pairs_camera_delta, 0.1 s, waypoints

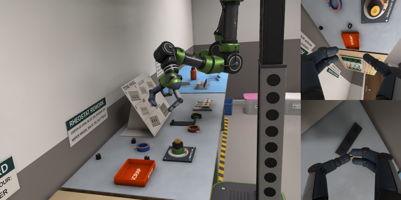R 89 -24 1905, -32 88 34, -59 -47 66, 1, tips 0 -9 128, 12 9 130, -12 10 130. L 46 32 1119, -33 94 -2, 85 29 -45, 56, tips 0 37 134, 12 -36 136, -12 -36 136. Base. Camera 572, -9 -96 -28

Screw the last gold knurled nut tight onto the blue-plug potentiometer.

R: position x=+2 y=-13 z=-2 rotation rx=+8.4 ry=-18.9 rz=-4.3 grip=-1 thumb thumb_x=+0 thumb_y=+1 thumb_z=-1 index index_x=+0 index_y=-1 index_z=-1 middle middle_x=+0 middle_y=-1 middle_z=-1 | L: position x=+0 y=+0 z=+0 rotation rx=-0.1 ry=+0.0 rz=+0.2 grip=-1 thumb thumb_x=+0 thumb_y=-1 thumb_z=+0 index index_x=+0 index_y=+0 index_z=+0 middle middle_x=+0 middle_y=+0 middle_z=+0 | base forward=-1 left=-1 turn_left=+0.0
